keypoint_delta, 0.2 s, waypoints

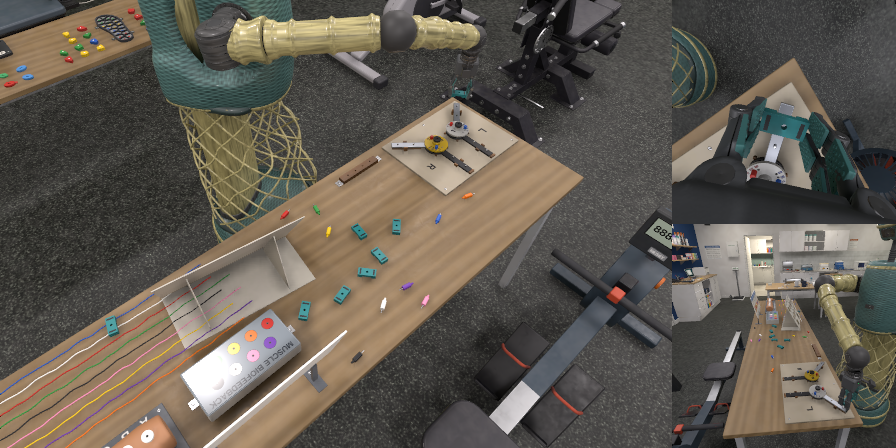R 497 1141 1549, -1 100 0, 99 1 -16, 55. Base. Camera 1232, 0 79 61, 100 0 0

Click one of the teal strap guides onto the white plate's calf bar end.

R503525503512501498493500502 B500500500
